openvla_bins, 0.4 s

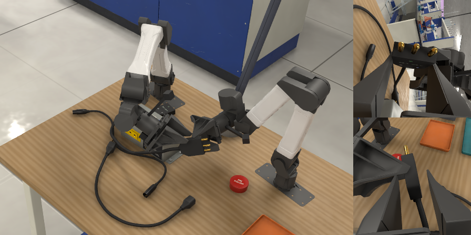R 28 55 1597, 80 59 4, -26 42 -87, 43. L 63 80 1613, -79 42 -46, -26 -89 -37, 53. Camera 1234, 6 -77 -63

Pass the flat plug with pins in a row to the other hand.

131 133 127 126 125 126 146 131 133 127 126 126 123 147
